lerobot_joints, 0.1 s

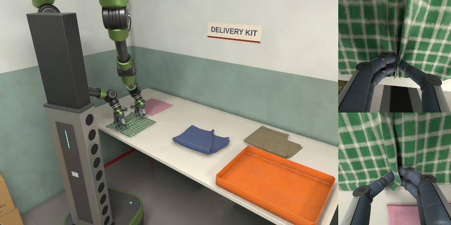R joints -26 26 29 -29 -85 -38, 474 -85 817, 0 0 -100, 27 96 0, 0, tips 0 -8 144, 12 8 145, -12 7 146. L joints -40 -9 76 44 -57 93, 277 -28 817, 0 0 -100, -27 -96 0, 2, tips 0 15 144, 12 -5 146, -12 -4 146. Torso joints 843. Base. Camera -1073 -1008 1704, 83 37 -43, 40 -92 -2
{"right_j1.pos": -26.2, "right_j2.pos": 26.2, "right_j3.pos": 29.5, "right_j4.pos": -28.5, "right_j5.pos": -85.5, "right_j6.pos": -37.9, "right_grip.pos": 0, "right_thumb_x.pos": 0.0, "right_thumb_y.pos": -7.5, "right_thumb_z.pos": 144.2, "right_index_x.pos": 11.5, "right_index_y.pos": 8.5, "right_index_z.pos": 145.1, "right_middle_x.pos": -11.5, "right_middle_y.pos": 7.4, "right_middle_z.pos": 146.1, "left_j1.pos": -40.1, "left_j2.pos": -8.6, "left_j3.pos": 75.7, "left_j4.pos": 44.3, "left_j5.pos": -57.2, "left_j6.pos": 92.6, "left_grip.pos": 2, "left_thumb_x.pos": 0.0, "left_thumb_y.pos": 14.7, "left_thumb_z.pos": 143.9, "left_index_x.pos": 11.5, "left_index_y.pos": -5.2, "left_index_z.pos": 145.5, "left_middle_x.pos": -11.5, "left_middle_y.pos": -3.9, "left_middle_z.pos": 145.7, "t1.pos": 842.7, "forward.pos": 0.0, "left.pos": 0.0, "turn_left.pos": 0.0}

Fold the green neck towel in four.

{"right_j1.pos": -26.0, "right_j2.pos": 26.2, "right_j3.pos": 29.4, "right_j4.pos": -28.5, "right_j5.pos": -85.6, "right_j6.pos": -38.1, "right_grip.pos": 0, "right_thumb_x.pos": 0.0, "right_thumb_y.pos": 16.7, "right_thumb_z.pos": 129.5, "right_index_x.pos": 11.5, "right_index_y.pos": -9.0, "right_index_z.pos": 136.5, "right_middle_x.pos": -11.5, "right_middle_y.pos": -12.7, "right_middle_z.pos": 135.9, "left_j1.pos": -40.1, "left_j2.pos": -8.7, "left_j3.pos": 75.7, "left_j4.pos": 44.1, "left_j5.pos": -57.3, "left_j6.pos": 92.7, "left_grip.pos": 0, "left_thumb_x.pos": 0.0, "left_thumb_y.pos": -9.3, "left_thumb_z.pos": 131.2, "left_index_x.pos": 11.5, "left_index_y.pos": 13.2, "left_index_z.pos": 136.2, "left_middle_x.pos": -11.5, "left_middle_y.pos": 15.4, "left_middle_z.pos": 135.5, "t1.pos": 842.1, "forward.pos": 0.2, "left.pos": -0.1, "turn_left.pos": 0.0}
